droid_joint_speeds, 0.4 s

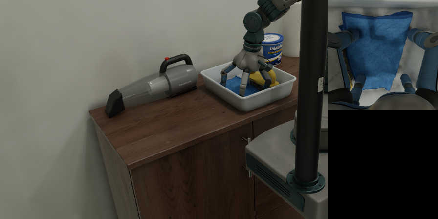R joints 54 -72 -3 137 -7 36 -24, 433 -11 39, 15 14 -98, 67 71 20, 126, tips 0 -73 157, 72 0 157, 0 72 157, -72 0 157. Torso joints 490. Camera -618 726 694, 81 -32 -48, -43 -89 -13

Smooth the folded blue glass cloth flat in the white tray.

[0.01, 0.00, -0.11, -0.06, -0.02, 0.17, 0.02, 0.21, 0.000, 0.000, 0.000, 0.000, 0.000, 0.000, 0.000, 0.000, 0.000, 0.000, 0.000, 0.000, 0.000]
